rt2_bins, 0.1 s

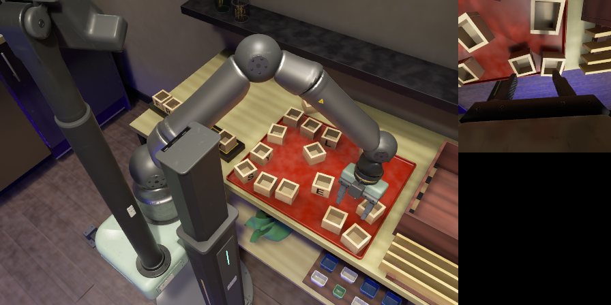R -395 -300 898, 2 19 -98, -100 9 -1, 67. Base. Camera -509 296 1795, 44 -47 -76, -78 -62 -7

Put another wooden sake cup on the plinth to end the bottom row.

0 118 129 123 129 127 119 99 128 128 128
